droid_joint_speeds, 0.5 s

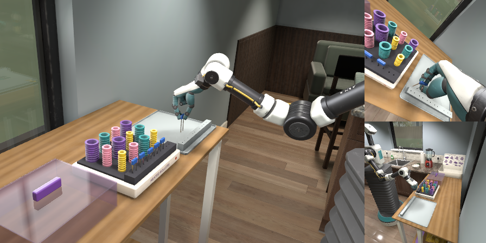R joints 35 25 81 13 -81 13, 585 -437 143, 0 0 -100, 94 -33 0, 3, tips 15 36 124, 24 54 126, 6 55 125, -10 43 56, -22 42 51. Torso joints 459. Base. Camera 492 659 601, 8 -91 -40, -99 -12 7

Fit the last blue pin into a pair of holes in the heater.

[0.14, -0.40, -0.11, -0.39, -0.03, 0.02, 1.00, 0.000, 0.000, 0.000, 0.000, 0.000, 0.000, 0.000, 0.000, 0.000, 0.000, 0.000, 0.000, 0.000, 0.000, 0.000, 0.000, 0.000, 0.000, 0.000]
